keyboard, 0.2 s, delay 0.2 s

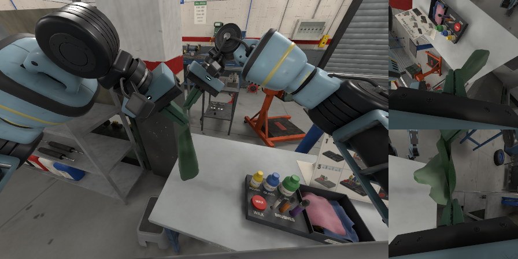R -23 202 393, -57 81 -14, -81 -58 -4, 3. L -29 177 268, 55 78 29, -81 59 -5, 2. Base. Camera 1455, 0 62 79, 100 0 0

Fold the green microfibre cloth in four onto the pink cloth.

R> a5 f16 w5 e2 l2 L> a8 f17 w5 e1 j2
